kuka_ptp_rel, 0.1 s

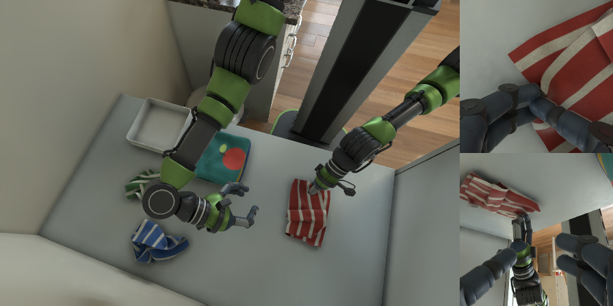R joints 8 43 36 59 -97 130, 593 -147 193, -60 43 -67, -54 -84 -6, 36, tips 0 -27 145, 12 26 147, -12 26 147. L joints -31 -10 93 -10 -41 -165, 422 33 15, 4 -2 -100, 93 -36 4, 0, tips 0 3 140, 12 -5 144, -12 -5 143. Torso joints 768. Base. Camera 709 -109 831, -32 -20 -93, -43 90 -5

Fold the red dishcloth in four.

; hold
